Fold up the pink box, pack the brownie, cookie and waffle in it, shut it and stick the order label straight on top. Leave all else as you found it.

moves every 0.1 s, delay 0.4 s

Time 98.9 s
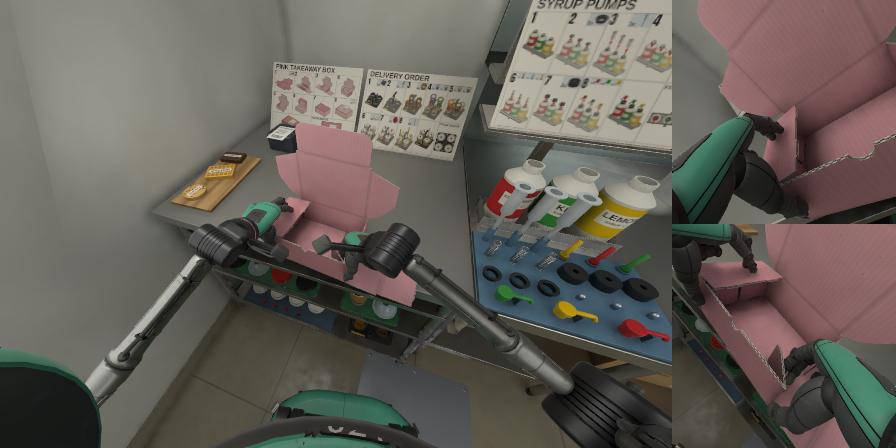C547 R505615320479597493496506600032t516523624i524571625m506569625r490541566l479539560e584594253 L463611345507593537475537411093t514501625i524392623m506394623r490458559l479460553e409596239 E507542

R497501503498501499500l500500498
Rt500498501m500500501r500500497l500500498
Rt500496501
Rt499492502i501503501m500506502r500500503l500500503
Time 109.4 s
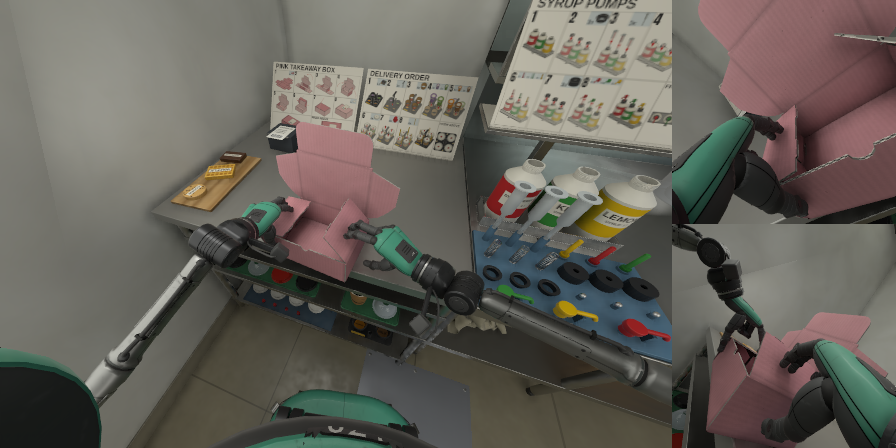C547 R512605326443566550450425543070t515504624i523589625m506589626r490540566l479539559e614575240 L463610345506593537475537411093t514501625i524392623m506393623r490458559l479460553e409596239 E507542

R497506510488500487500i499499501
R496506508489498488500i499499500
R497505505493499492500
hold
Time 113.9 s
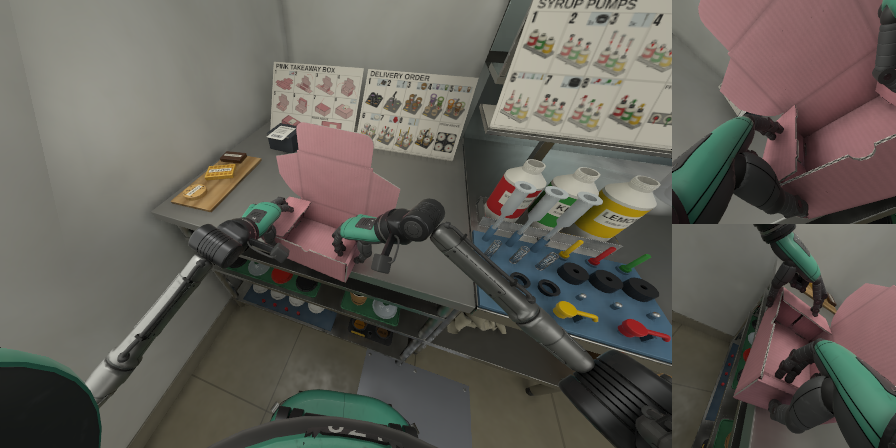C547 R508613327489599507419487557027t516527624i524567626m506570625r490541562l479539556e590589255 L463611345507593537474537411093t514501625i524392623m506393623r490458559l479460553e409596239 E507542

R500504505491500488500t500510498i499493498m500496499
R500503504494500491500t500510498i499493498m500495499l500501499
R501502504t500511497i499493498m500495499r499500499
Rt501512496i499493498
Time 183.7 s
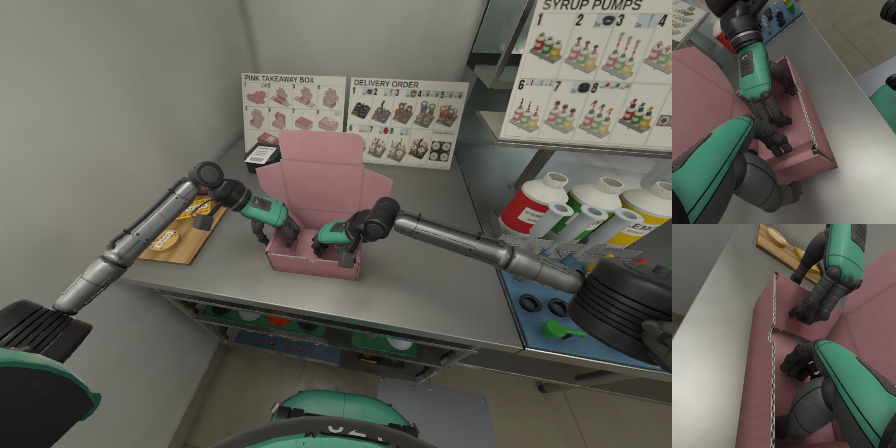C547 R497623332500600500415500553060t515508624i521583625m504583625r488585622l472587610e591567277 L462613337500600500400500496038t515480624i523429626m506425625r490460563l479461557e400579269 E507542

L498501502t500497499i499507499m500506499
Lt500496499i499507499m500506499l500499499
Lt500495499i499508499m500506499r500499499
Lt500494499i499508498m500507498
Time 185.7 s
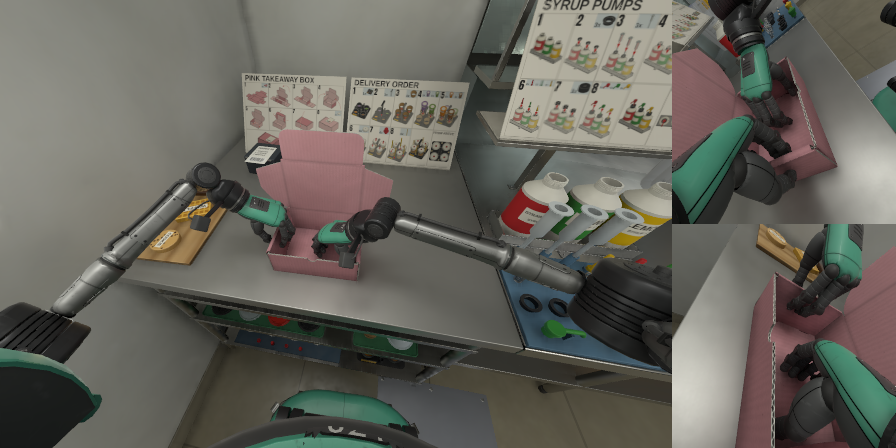C547 R497623332500600500415500553060t515507624i521583625m504582625r488585622l472587610e591567277 L462613337505600501400505496008t516465622i523443625m507440625r490458559l479459554e400579268 E507542

L499501503500500490500t502480491m499512494l500499499
L498501503500500490500t503477490i497515494m499514493
L498501502500500490500t503476489i497516493m499515492
L498501502500500491500t503475489i497517493m499516492
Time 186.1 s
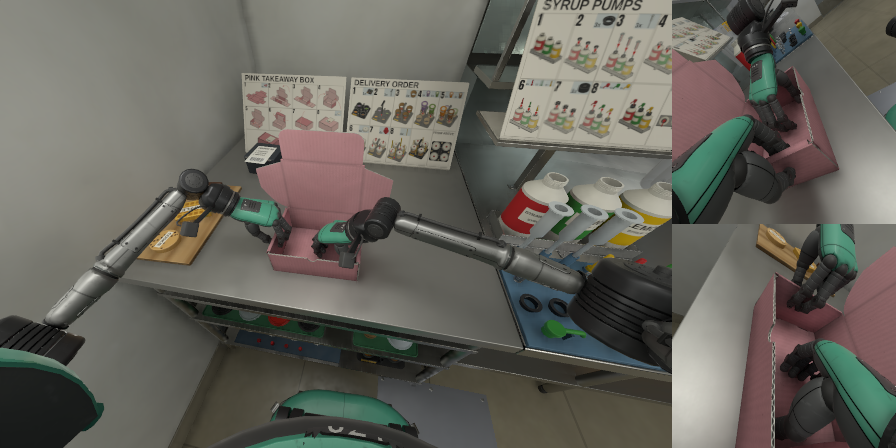C547 R497623332500600500415500553060t515507624i521583625m504582625r488585622l472587610e591567277 L461613337519598501402519496004t516462622i523445625m506441625r490458558l478459552e399581264 E507542

L498501503500500491500m500517491l500500499
L498501503500500490500e499502493
L497501502500500490500
L497500502500500492500
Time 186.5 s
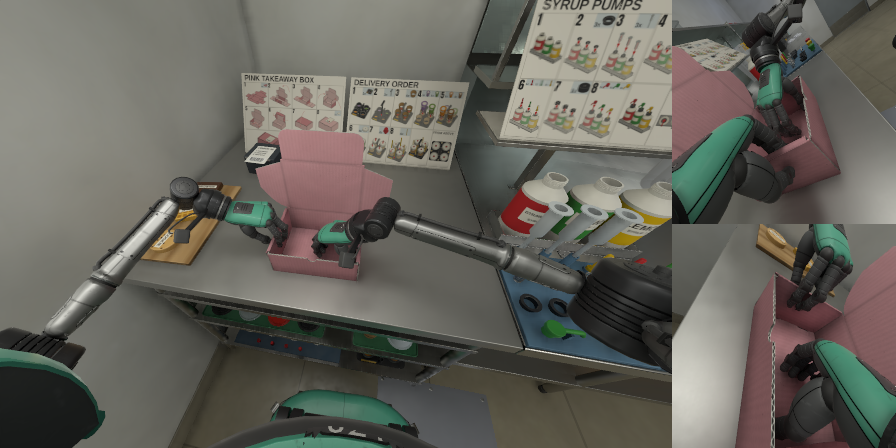C547 R497623331500600500415500553060t515508624i521583625m504582625r488585622l472587610e591567277 L460613337534594501406534497003t515461622i523444626m505440626r490457557l478458552e400583261 E507542

L498500502500500495500t503477489i495519492r499500499
L499500502500500500500
L500500502499500506500
L501501503499500511500
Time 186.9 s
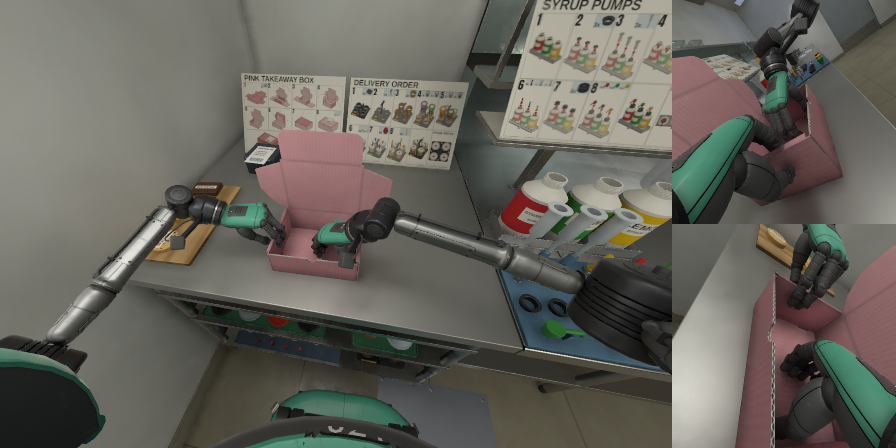C547 R497623331500600500415500552060t515508624i521583625m504583625r488585622l472587610e590567276 L460613337545589502411545497004t516460622i525443626m508441626r490457556l478458551e400584260 E507542

L502501503499500513500
L502502503499499514500
R503516500 L502503503499499514500
L502504503499500514500
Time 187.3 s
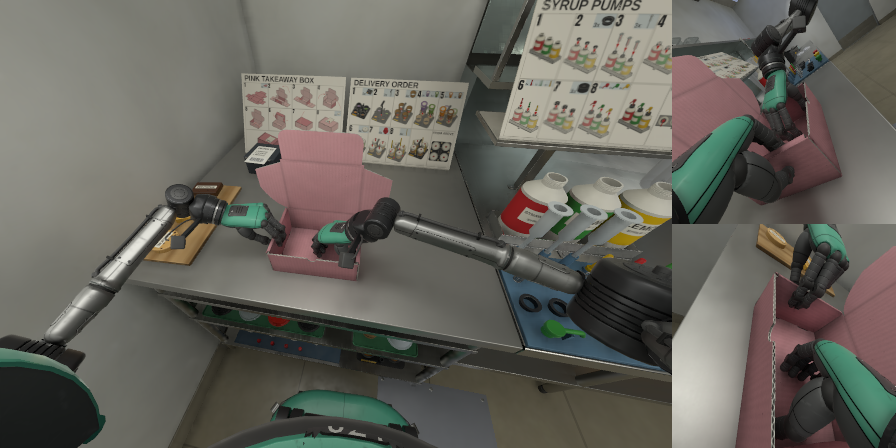C547 R497623332500600500415500552060t515508624i521583625m504583625r488585622l472587610e590567277 L460613337540592502408540497003t515460622i521443626m508441626r489457556l478458551e400584260 E507542

L502505503498500515500
L502506503498499516500
L502506503499500516500t505475488i499517493m497516491
L501507503499500513500
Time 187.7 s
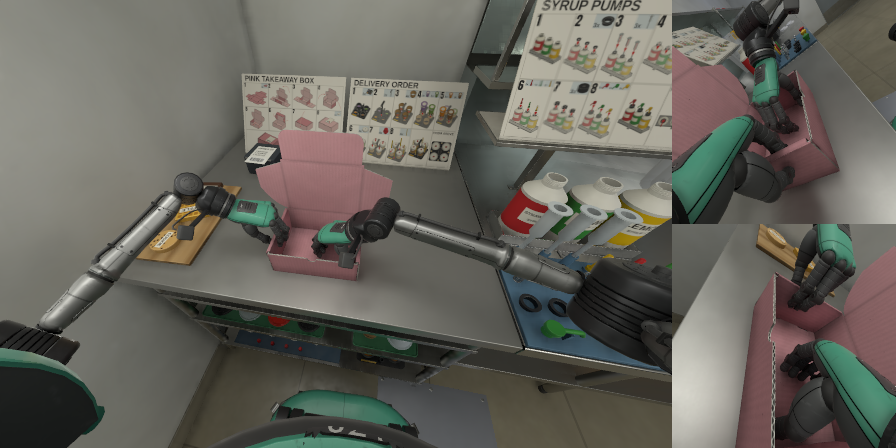C547 R497623332500600500415500553060t515508624i521583625m504582625r488585622l472587610e590567277 L460613337521598502402521496003t515461622i521444626m508441626r489457556l478458551e398581263 E507542

L500507503
Lt504473487i498515494
hold
hold
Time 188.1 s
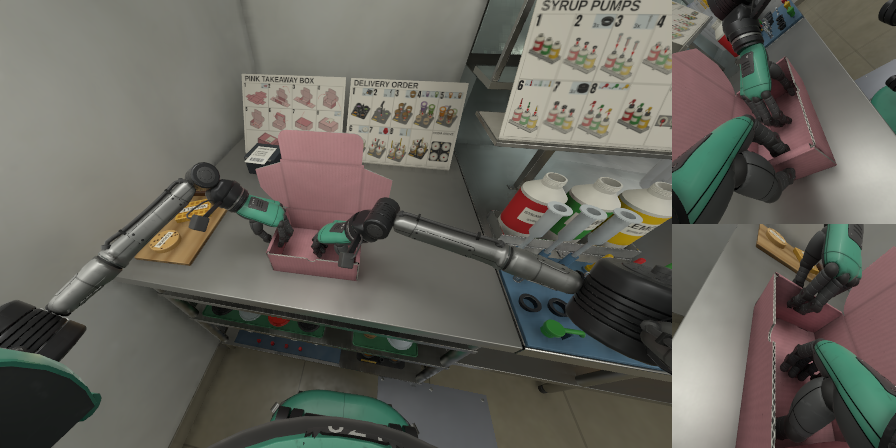C547 R497623332500600500415500553060t515508624i521583625m504582625r488585622l472587610e590567277 L461613338500600501400500497003t516462622i522445626m508442624r489457556l478458551e399578268 E507542

L499508502t503480491i497511495m497512494
L499511502t503485494i497508497m497510496
L498513502t502488496i498506498m497508497
L498515503t503490497i499504499m499506498
L498516503t501493498i498507497m500505498
L498515503t501494498i498507497
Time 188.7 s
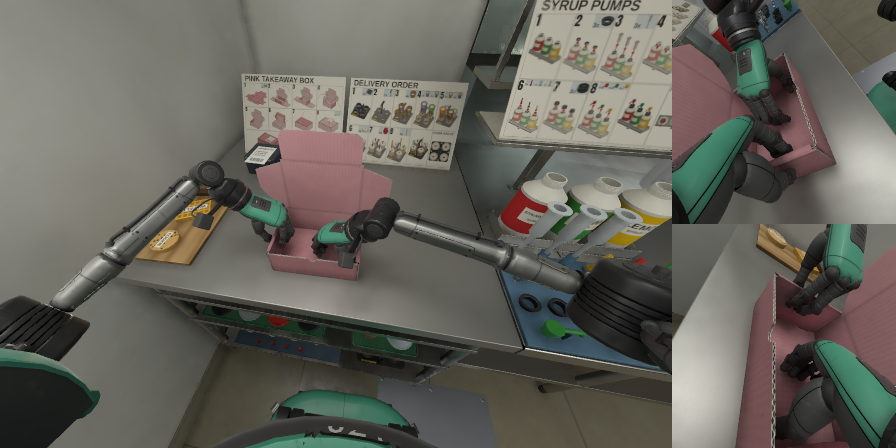C547 R497623332500600500415500553060t515508624i521583625m504582625r488585622l472587610e590567277 L461613338498600500400498496004t516463623i525446625m507443624r489457556l478458551e399577270 E507542

L498515503t500494498i498506498m499504499
L498516503t500495498
L497517503t500495499i499505499
L497518503
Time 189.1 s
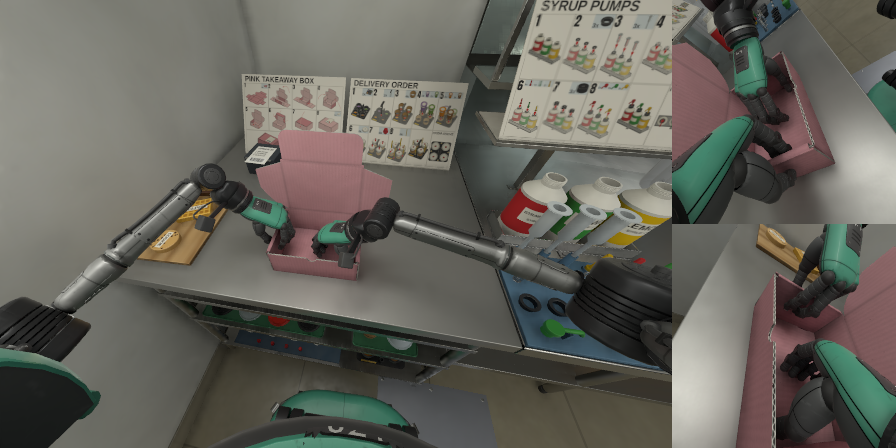C547 R497623332500600500415500553060t515508624i521583625m504583625r488585622l472587610e590568277 L461615338498600501400498497005t516464623i524446625m507443624r489457555l478458550e400578270 E507542

Li499504498m500503499
L496518502r500500502
hold
Lt501495499
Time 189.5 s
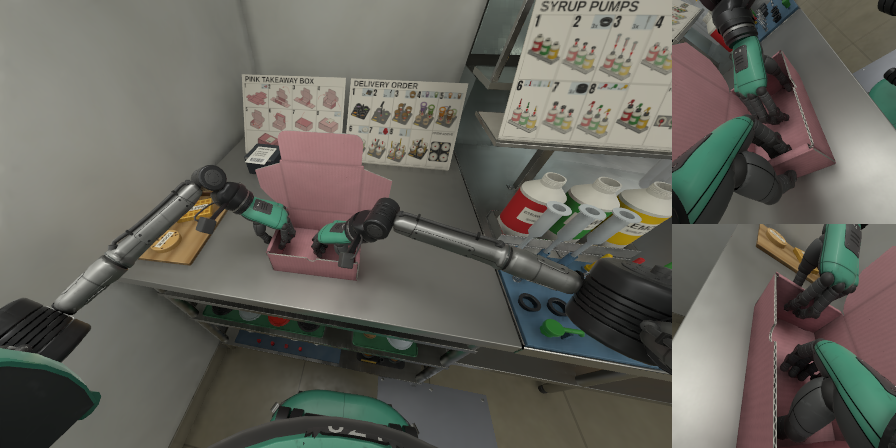C547 R497623332500600500415500553060t515508624i521584625m504583625r488585622l472587610e590568278 L461615338498600502400498497006t515466623i524446626m506443624r489457554l478458550e400578270 E507542

hold
hold
hold
hold
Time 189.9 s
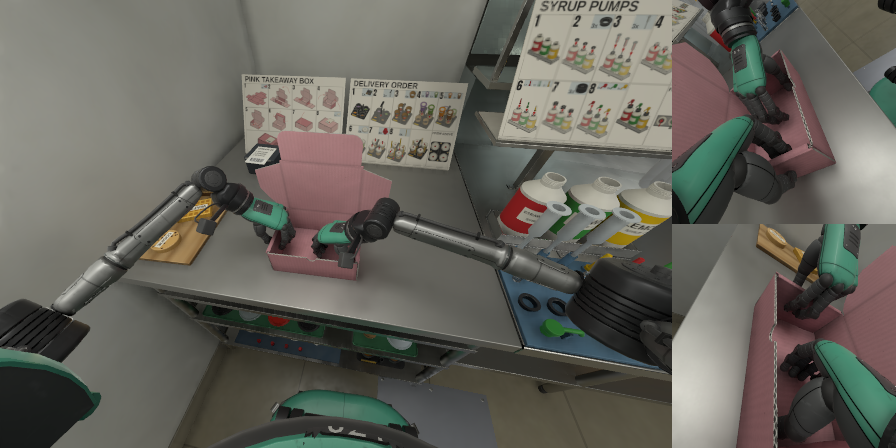C547 R497623332500600500415500553060t515509624i521584625m504583625r488585622l472587610e590568278 L461616338498600503400498497006t515466623i524446625m506443624r490457554l478458550e399578270 E507542

L497515502t500497499i499502499m500501499r500500501
L497513502t500499500i500501500m500501500
L498511502t500501500i500499500m500499500
L498508502t500502500i500498500m500498500
L498506502t500502500i500498500m500498500
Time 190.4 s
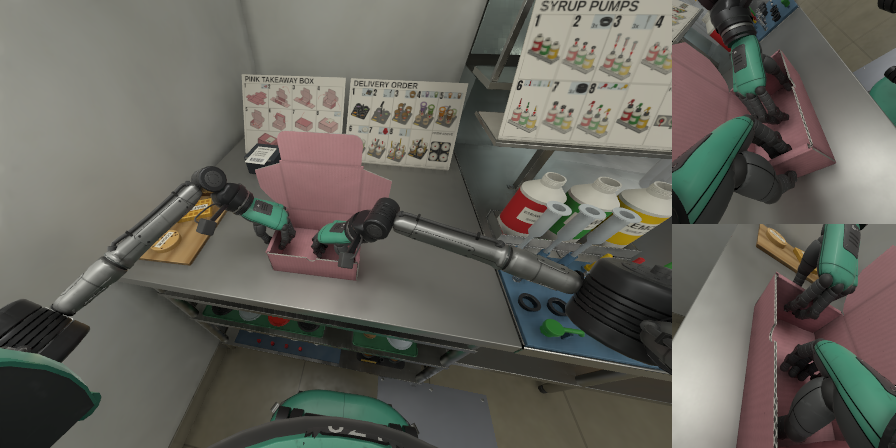C547 R497623332500600500415500553060t515509624i521584625m504583625r488585622l472587610e590568278 L461616338498600503400498497006t515466623i524446625m506443624r490457554l478458550e399578269 E507542

L499505502t500503500i500497500m500497500
Lt500508500i500489500m500492500r500502503l500501501
L500505502t500508501i500487500m500490501r500502504l501502505
Lr500501508l501501504
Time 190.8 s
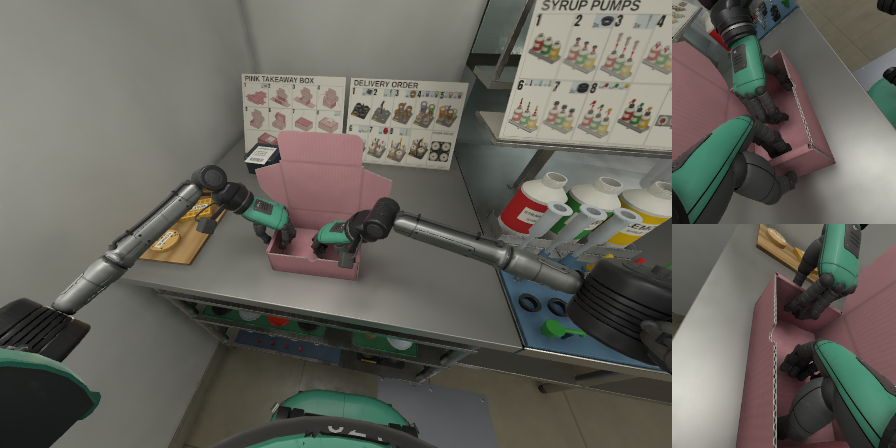C547 R497623332500600500415500553060t515508624i521583625m504583625r488585622l472587610e590567277 L461615338497600502400497497010t515468624i524444625m506441624r490457554l478458550e400578269 E507542

Li500495500r500502508l501501506
Lr500501512l500500503
Lm500499500r500500511l500500503
Lr500500509
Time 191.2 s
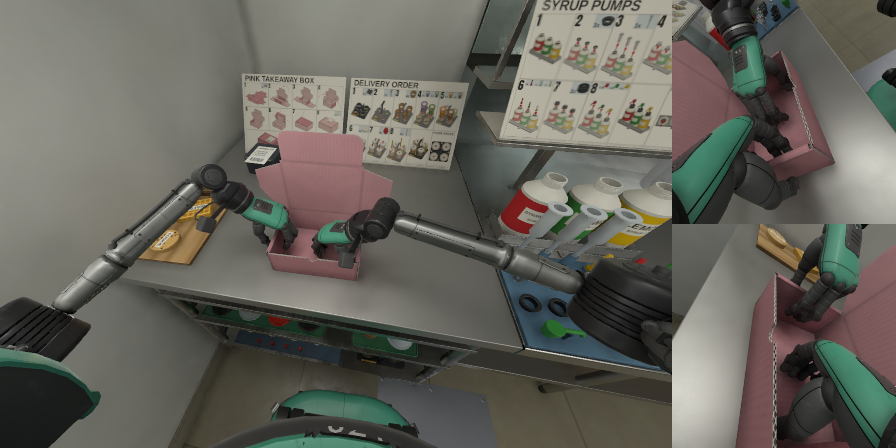C547 R497623332500600500415500553060t515508624i521583625m504582625r488585622l472587610e590567277 L461615338497600501400497496028t515475624i524433625m506432625r490459557l478460553e400578269 E507542

Lr500498508
L501506502t500502500i500497500m500498500r500498506l501501501
L501493502t500506500i500493500m500494500r500498506l501501501
L502477503m500494500
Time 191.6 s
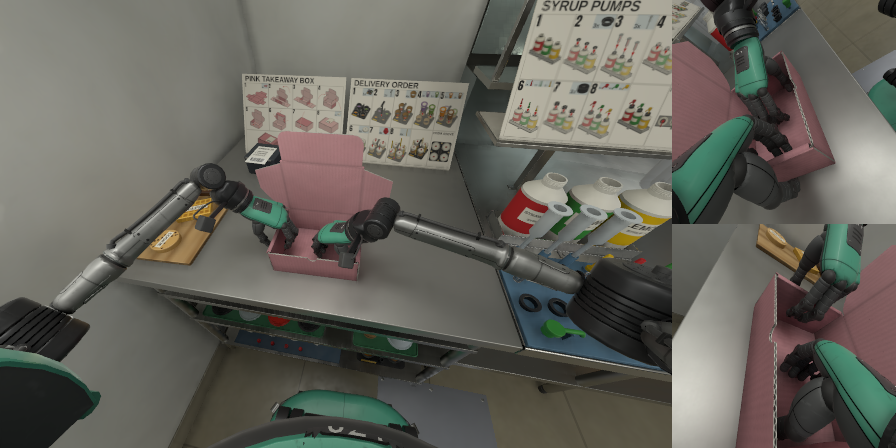C547 R497623332500600500415500553060t515508624i521583625m504582625r488585622l472587610e591567277 L461614338497600502400498496032t515477625i524430625m506430625r490461566l478460558e400578270 E507542

L502467504499499501500r500501499
L500467503499498501500r500502496
L498473503499495500500
L495480504499491500500r500500498
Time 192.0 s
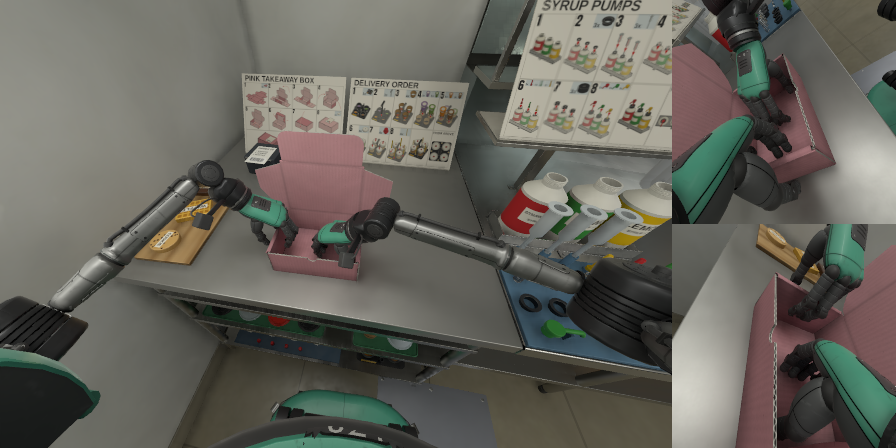C547 R497623332500600500415500553060t515507624i521582625m504582625r488585622l472587610e591567277 L461611337497600501400497496040t514480625i524425625m506426625r490459572l479461559e399577269 E507542

L493488504500488499500r500500498
L491493504500485499500
L489496504500483499500r500500498
L489497504500482499500r500499499
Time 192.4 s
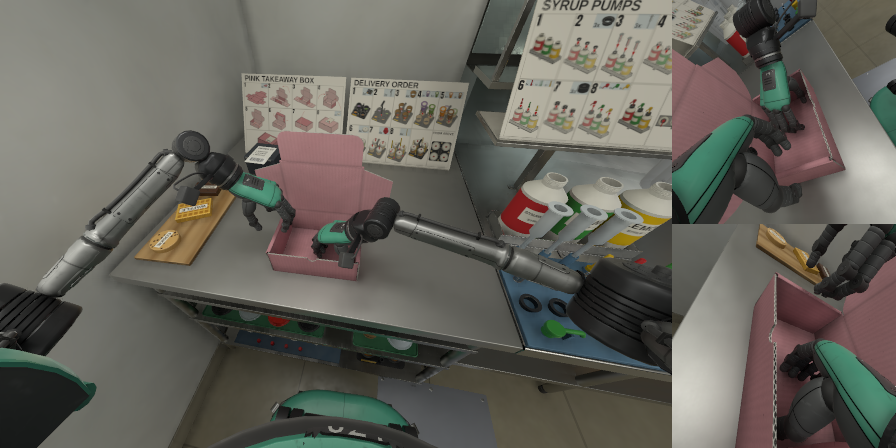C547 R497623332500600500415500552060t515507624i521582625m504582625r488585622l472587610e591567277 L460598338497600500401497490044t514483625i524423625m506423625r490461569l479461559e398573272 E507542

L489498504500482499500
L489498504500482498500r500499499
L489498504499482498500
L489498504499482498500
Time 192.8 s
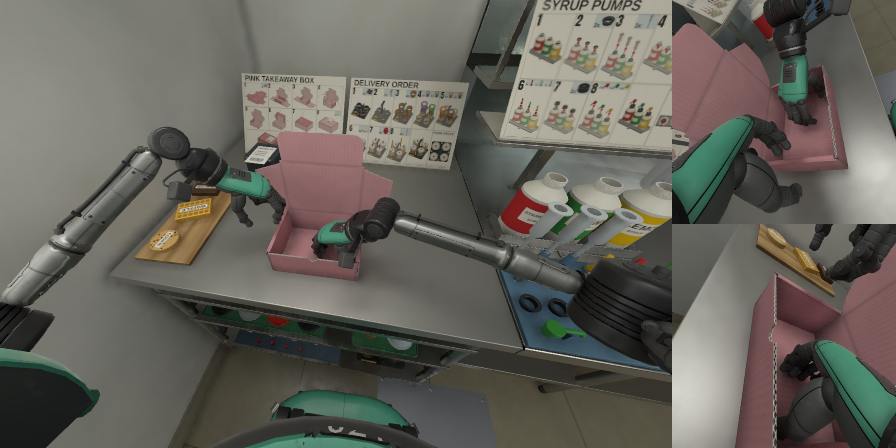C547 R497623332500600500415500552060t515507624i521582625m504582625r488585622l472587610e591567277 L456594338499600500405499468045t514483625i524423625m506423625r490461567l479461559e394571268 E507542

L490499505499483498500
L490500505498484497500
L489500505497484496500
L489501504496484494500
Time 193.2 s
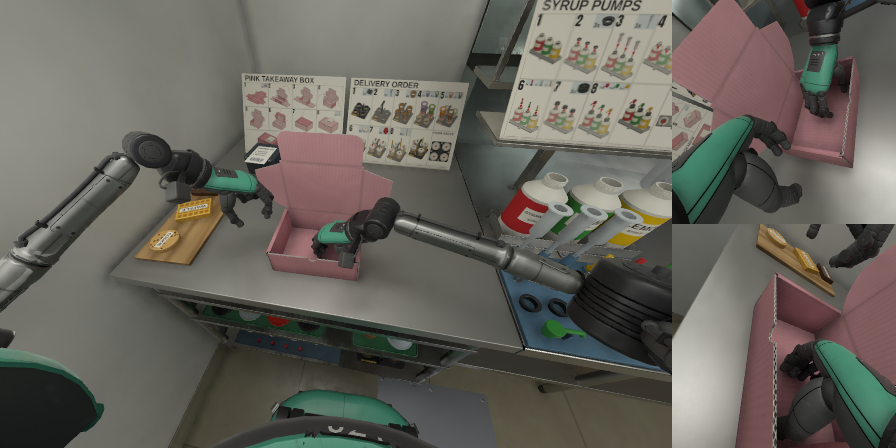C547 R497623332500600500415500552060t515507624i521582625m504582625r488585622l472587610e591567277 L450592339501600500418501443045t514483625i524423625m506423625r490460566l479461559e389569262 E507542

L490502504495485493500
L490503505494486492500
L490504505494486491500
L490504505494486491500
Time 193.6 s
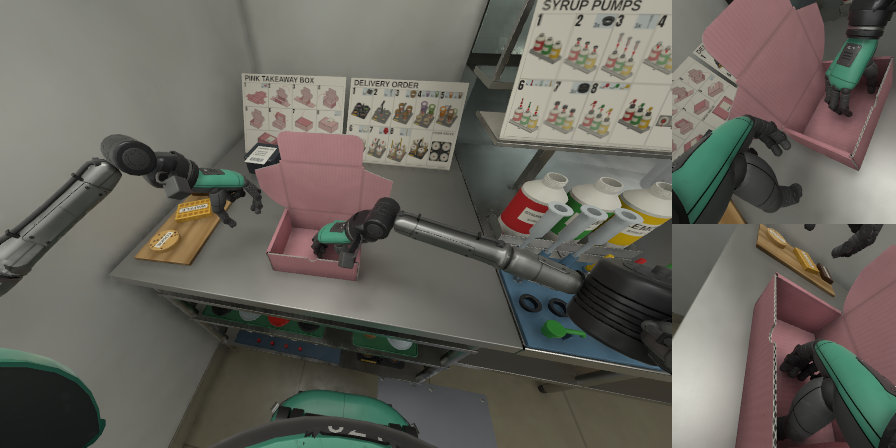C547 R497623332500600500415500552060t515507624i521582625m504582625r488585622l472587610e591567277 L445591339507600498434503425045t514483625i524423625m506423625r490460566l479461559e385567256 E507542

L490504505493486490500
L489504505493486490500
L489505505494486490500
L490505505494487490500
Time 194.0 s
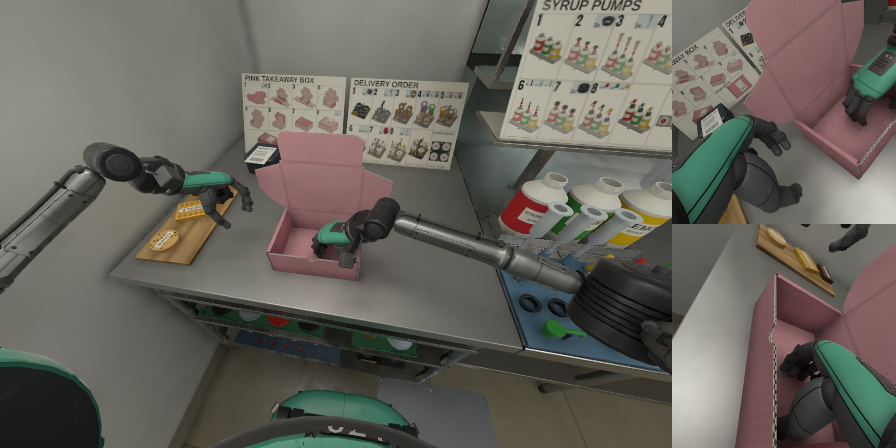C547 R497623332500600500415500552060t515507624i521582625m504582625r488585622l472587610e591567277 L441591340521598493453504412045t514483625i524423625m506423625r490460566l479461559e384568252 E507542

L490505504493487491500
L491504504494487491500
L495503503496492494500
L499502503
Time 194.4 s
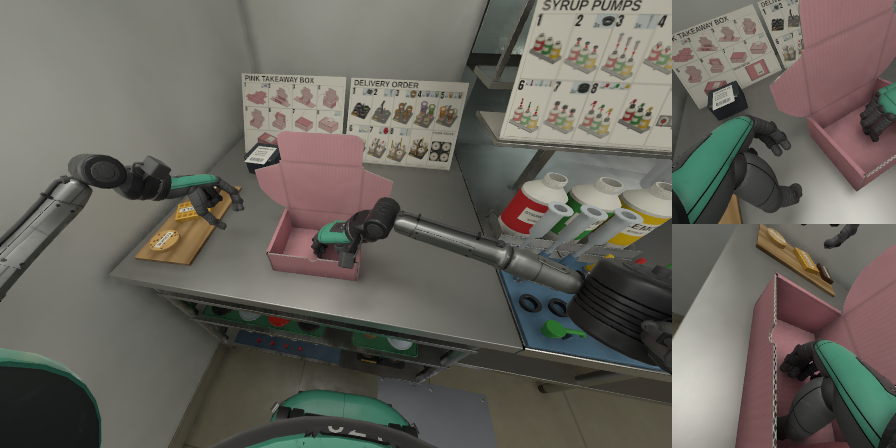C547 R497623332500600500415500552060t515507624i521582625m504582625r488585622l472587610e591567277 L436592341538592491473502404045t514483625i524423625m506423625r490460566l479461559e385571247 E507542

hold
hold
hold
hold
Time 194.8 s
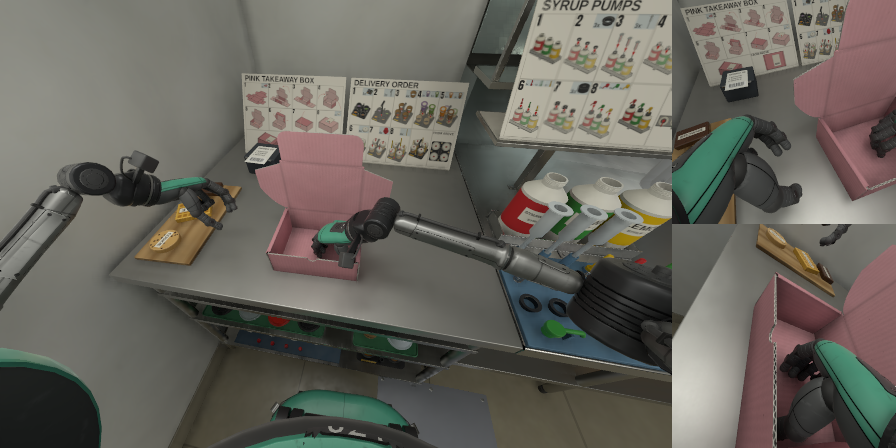C547 R497623332500600500415500553060t515507624i521582625m504582625r488585622l472587610e591567277 L433593341549587491487497401045t514483625i524423625m506423625r490460566l479461559e386573244 E507542

Lt500503500i500496501m500498500r500500501
Lt500512501i499486502m500491501r500502512l500501504
Lt500522500i498481501m499481501r498493537l500499526
Lt501524498i497478498m498476500r496455553l497477546
Lt501517497i498485497m498480499r497439541l493446540
Lr498449516l493441516
Lr501477500
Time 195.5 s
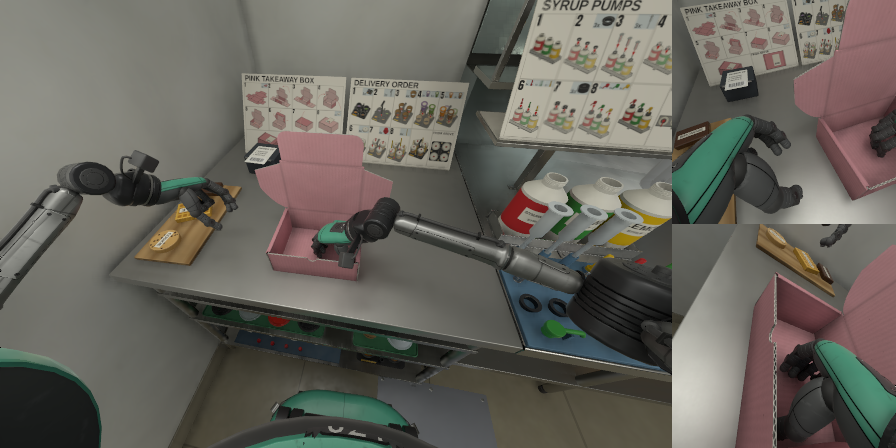C547 R497623332500600500415500552060t515507624i521582625m504582625r488585622l472587610e591567277 L433593341549587491487497401053t514487625i524417627m506420626r490461570l479461560e386573244 E507542

Lr501488497l500485495
Ll500492496
hold
L501502505t500492502i500502501m500502500r500502500l500502501
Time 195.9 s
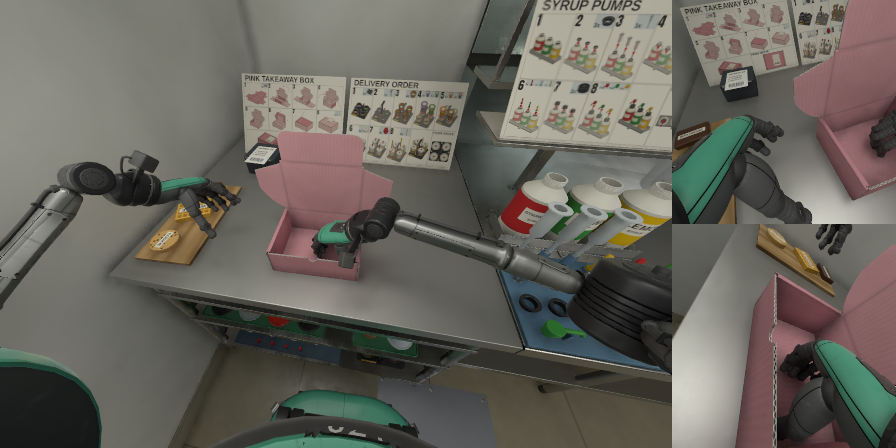C547 R497623332500600500415500552060t515507624i521582625m504582625r488585622l472587610e591567277 L433593341549587491487497401096t515511623i521395625m504394626r487406624l473414609e386573244 E507542

L502502523500500494500t500486502i500508501m500508500r500509500l500509504
L503503543499500488500t500483502i500512501m500512500r500513500l500508504
R504516500 L504503554499500484500t500488500i500511500m500512500r500512500l500506503
L506504556499500484500t500490500i500509500m500512500r500512500l500507503
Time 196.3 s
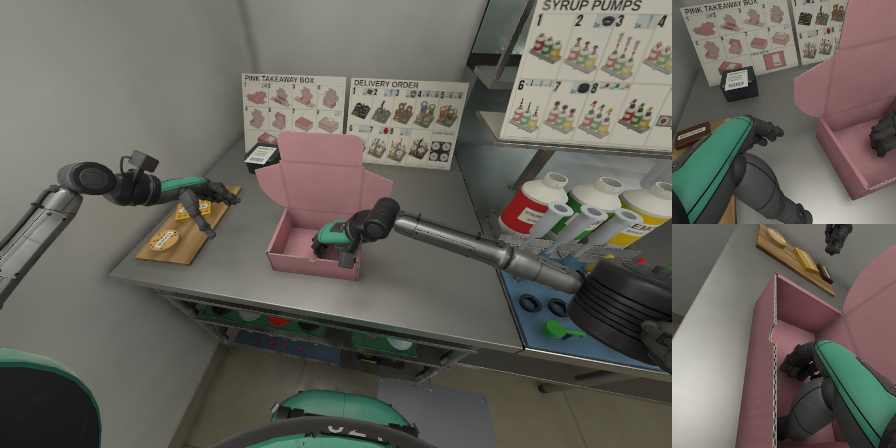C547 R497623332500600500415500552060t515507624i521582625m504582625r488585622l472587610e591567277 L433593341549587491487497401096t515512623i521396625m504394625r488394621l472396603e386573244 E507542

L510506554498501484500t500489500i500510500m500512500r500512500l501509502
L514508552497501483500t500494500i500510500m500512500r500512500l501510501
L521511548496502483500t500496500i500509500m500510500r500505500l500505500
L528512541495503485500t500498500i500504500m500505500r500504500l500505500
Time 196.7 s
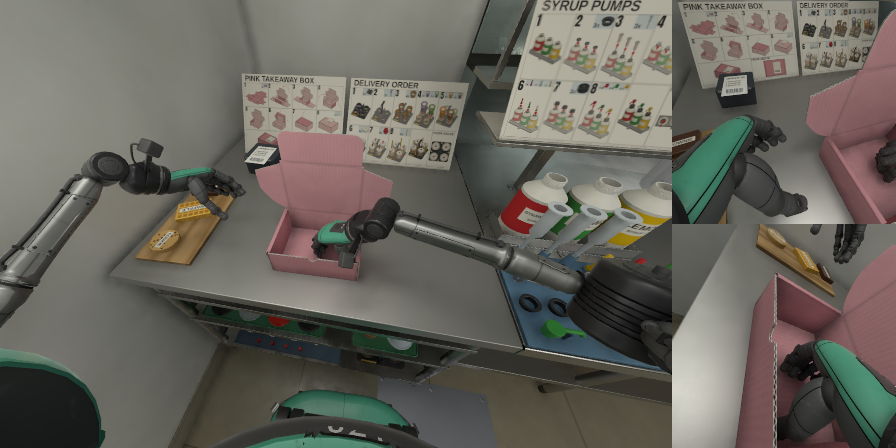C547 R497623332500600500415500553060t515507624i521582625m504582625r488585622l472587610e591567277 L434593355561579489486498401073t515495625i521408626m504405625r488407621l472405607e391575256 E507542

L538510525496503488500t500498500i500503500m500503500l500504500
L543508508497503491500t500495499i500504499
L530506491498501494500t500500499i500502500
L511503479500499498500t499500500
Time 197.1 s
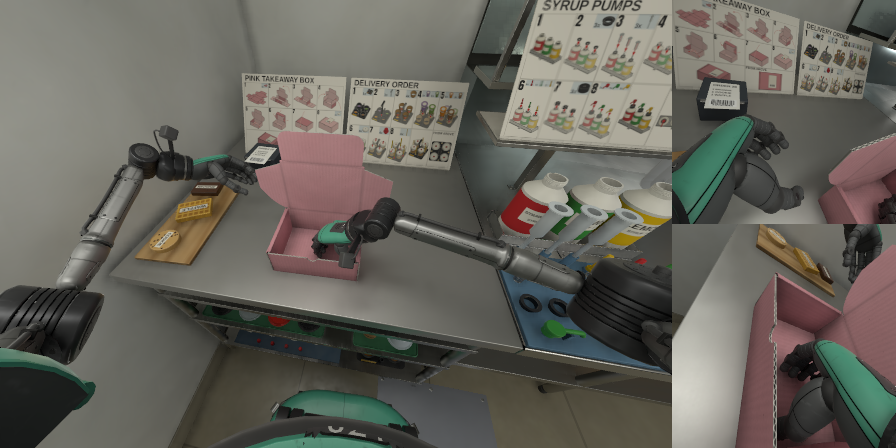C547 R497623332500600500415500553060t515507624i521582625m504582625r488585622l472587610e591567277 L440595376578560484482497402051t515486625i521420626m504420625r488421621l473416609e406576278 E507542

L501500473501497500500t500501500i500499500
L502498473502496501500
L509496475502496503500
L515493478502497505500
